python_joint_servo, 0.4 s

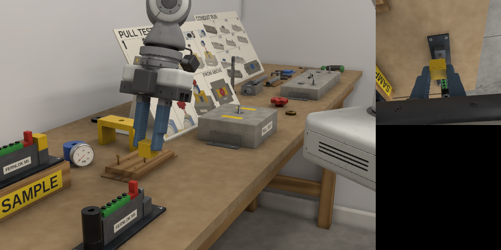R joints -83 34 104 20 32 -56, 94 581 121, -15 24 -96, -84 -54 0, 24. Torso joints 498. Camera -588 860 362, 85 -44 -28, -46 -89 0
arm.servo_j([-1.442, 0.585, 1.809, 0.357, 0.551, -0.980])
arm.gripper.move(0.024)
torso.move(0.498)

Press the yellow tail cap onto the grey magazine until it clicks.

arm.servo_j([-1.472, 0.670, 1.756, 0.390, 0.521, -1.030])
arm.gripper.move(0.001)
